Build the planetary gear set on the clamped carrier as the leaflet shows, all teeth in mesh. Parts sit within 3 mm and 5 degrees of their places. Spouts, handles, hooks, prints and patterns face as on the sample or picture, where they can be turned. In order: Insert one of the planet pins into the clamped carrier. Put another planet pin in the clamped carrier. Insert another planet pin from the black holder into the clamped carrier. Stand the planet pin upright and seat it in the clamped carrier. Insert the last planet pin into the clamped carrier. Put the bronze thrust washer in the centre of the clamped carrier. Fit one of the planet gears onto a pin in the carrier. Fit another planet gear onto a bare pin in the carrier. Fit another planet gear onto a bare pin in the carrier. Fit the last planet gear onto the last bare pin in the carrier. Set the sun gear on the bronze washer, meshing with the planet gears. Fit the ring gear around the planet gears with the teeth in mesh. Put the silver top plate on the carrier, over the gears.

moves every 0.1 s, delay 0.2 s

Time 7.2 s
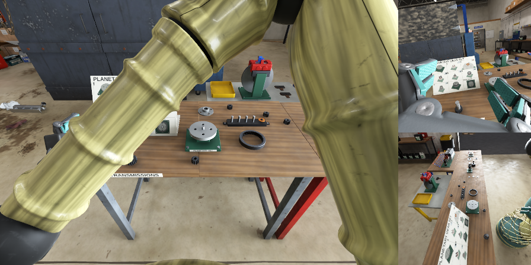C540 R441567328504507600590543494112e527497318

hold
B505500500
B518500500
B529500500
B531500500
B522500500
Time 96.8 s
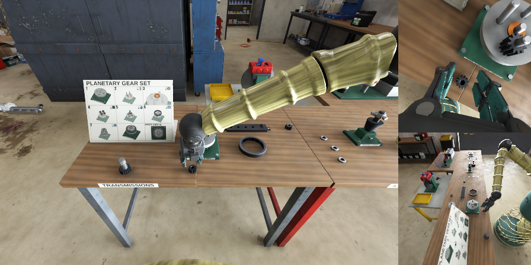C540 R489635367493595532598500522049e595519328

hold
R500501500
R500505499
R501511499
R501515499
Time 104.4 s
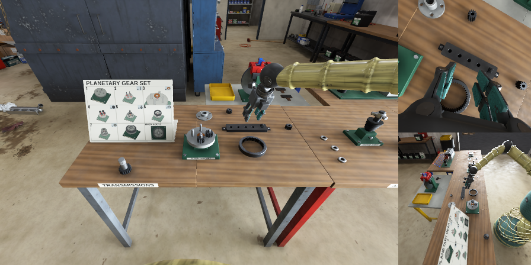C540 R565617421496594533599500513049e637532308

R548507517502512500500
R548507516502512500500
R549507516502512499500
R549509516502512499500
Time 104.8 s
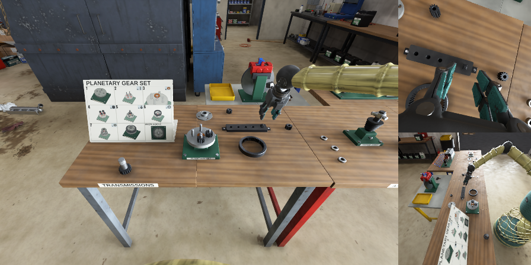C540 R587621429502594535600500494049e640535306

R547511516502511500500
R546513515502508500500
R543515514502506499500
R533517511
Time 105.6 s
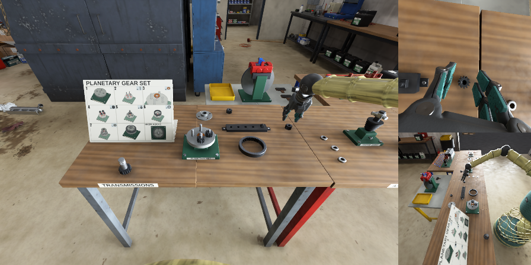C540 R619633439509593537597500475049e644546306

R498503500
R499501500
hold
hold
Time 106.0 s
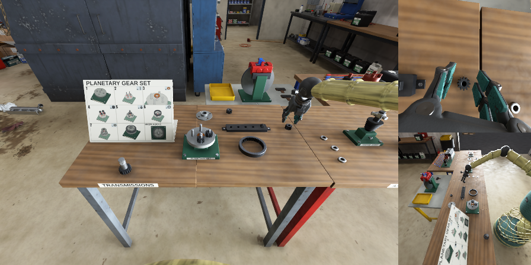C540 R619635439509592537597500475049e644546307

hold
R501504498
R502510497
R502514497500501500500
R501514499
R500510499
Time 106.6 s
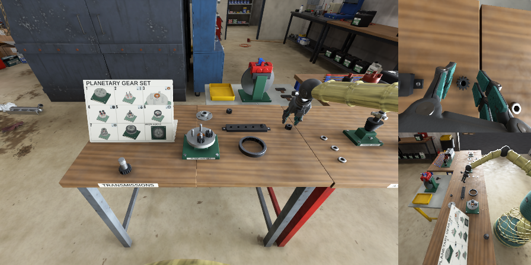C540 R620638439509592537597500475049e645548307

R499505499
R500502500
hold
R499499500
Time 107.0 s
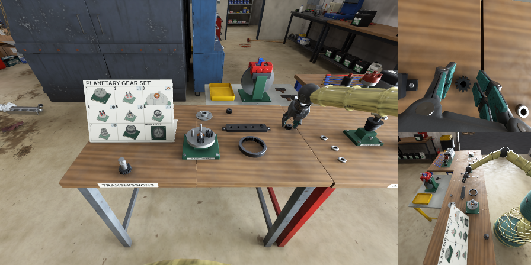C540 R620642438509592537597500474049e645549307

R499499500500500500460
R499499500500500500460
R499500500500500500460
R500500500500500500490
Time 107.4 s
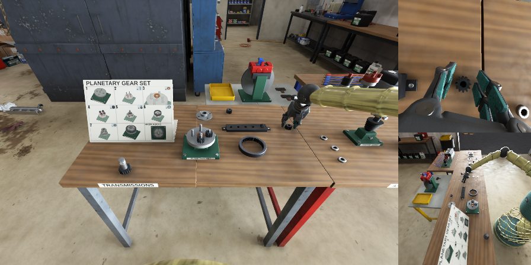C540 R620642439509592537597500474037e645549307

R500500499500500500490
R500500499500500500490
hold
hold
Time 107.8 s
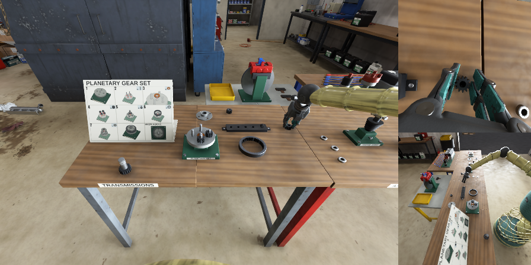C540 R620642438509592537597501474032e645549307

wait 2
R499494500
R496487499
R485479496500499500500
R472476492499498499500
R461477489499497499500
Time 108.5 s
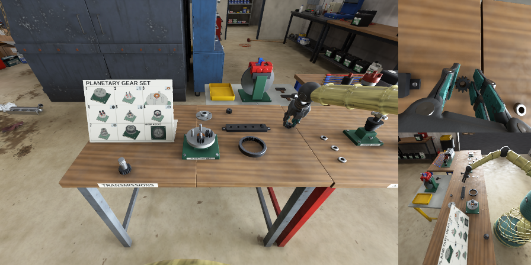C540 R617637437509592537597501475032e645546306

R454480488499495500500
R451484487499492501500
R450486486499490501500e495492502
R450487486499490500500
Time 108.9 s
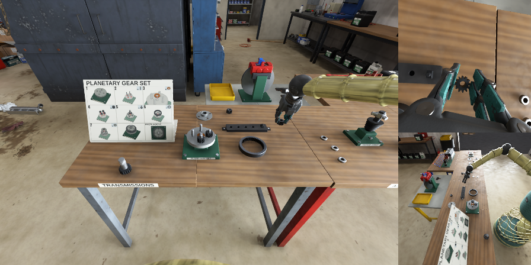C540 R599629432507593537598500483032e642539306

R451488486499490500500
R450488486499490501500
R450489486499489501500
R450489486499489500500
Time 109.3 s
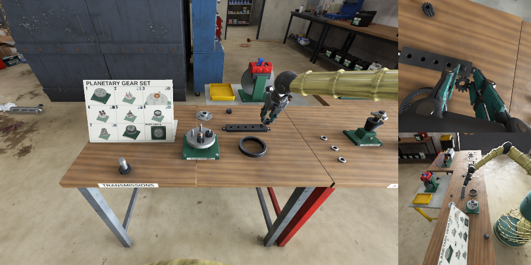C540 R577623426501593537600500498032e638535308

R450488487499490500500
R450488486499490500500
R451489486500489501500
R451489486500489501500
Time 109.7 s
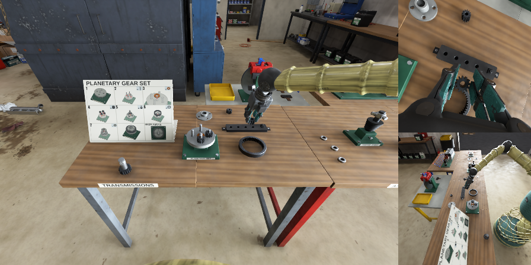C540 R555619420496593535599499514032e632530311

R451489486500490501500
R450488486500490501500
R450488486500490500500
R451489486501489500500
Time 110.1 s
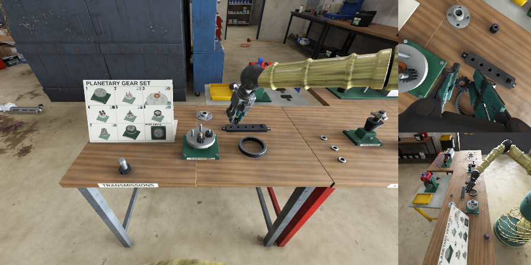C540 R533614414489593534596500529032e625527315

R451489487501489501500
R451490486501491501500e480498512
R450491486501492501500
R451494486501493501500
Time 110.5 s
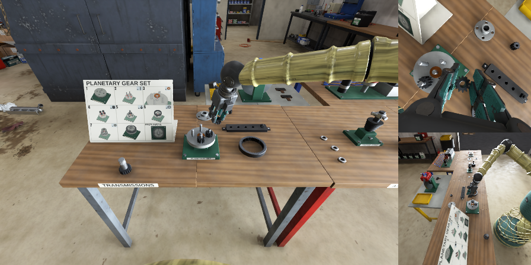C540 R511609408484593533590500544032e615524320

R453497487500495500500
R462503490500497500500
R474508493
R487510496
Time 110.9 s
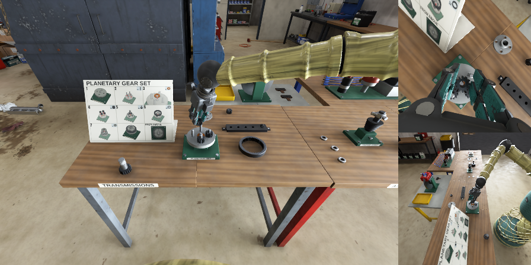C540 R492609402481593533586500550032e604522326

R496509498
R500506499
hold
R500501500
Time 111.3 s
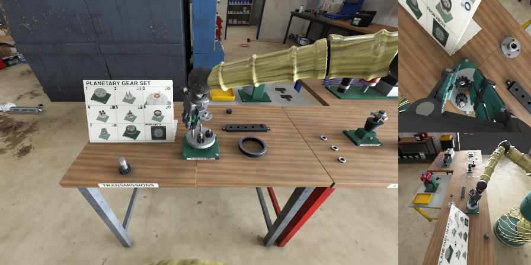C540 R488612401481592533586500551032e601524327

hold
hold
hold
R501502500
R501504501
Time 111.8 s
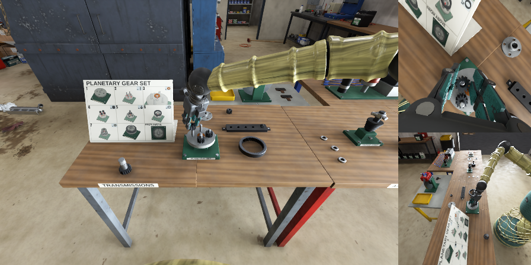C540 R488613401481593533586500551032e601524328

R501507501
R500510500
R500513499
R500514500
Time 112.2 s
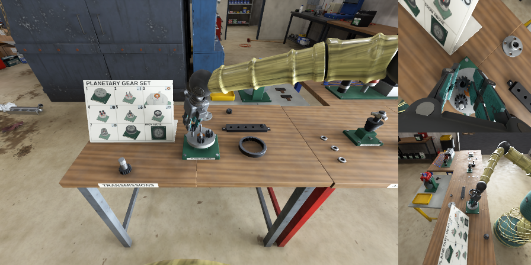C540 R489616402481593532586500551032e601525328

R500514500
R500513499
R500510499
R500507500500500500510
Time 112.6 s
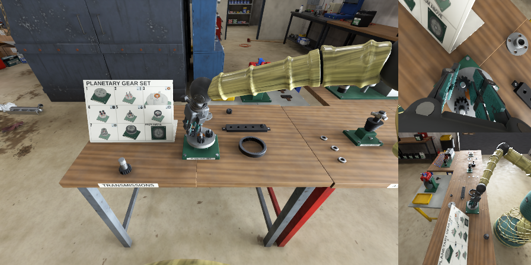C540 R489622401481592533586500551032e600528330

R500503500500500500506
hold
hold
hold
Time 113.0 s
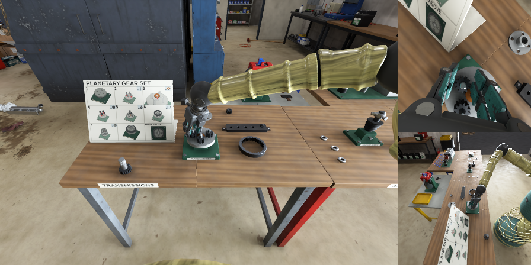C540 R489624402480592533586500551039e600529330

hold
R499494500
R499487500
R501478501
R504473505500501500510
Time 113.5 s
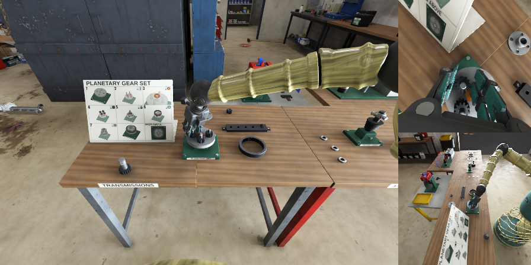C540 R489621402480592533586500551039e600527330

R513477518500502500500
R521487531500504500500
R527498540500506500500
R530503543500509500500
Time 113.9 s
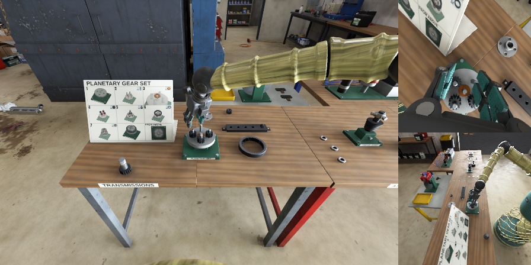C540 R493613407481592533587500549049e602525328

R530505543500510499500
R529507542500511499500
R529509542501512500500
R529509542501512500500
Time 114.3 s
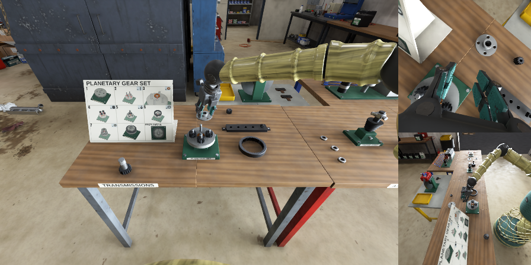C540 R507614428487593535594500535049e602531331

R529509542501511499500
R529509543502511499500
R529510542502511500500
R529510542502511500500
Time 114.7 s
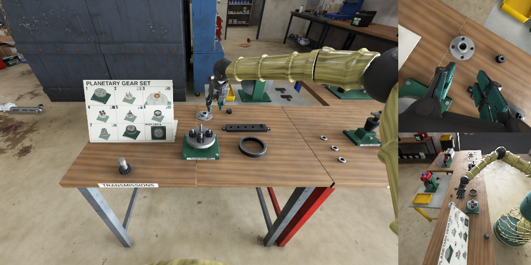C540 R520618447493593537598500518049e599537335

R529511542502511500500
R528512542502511500500
R527515541502510499500
R525517538502507499500
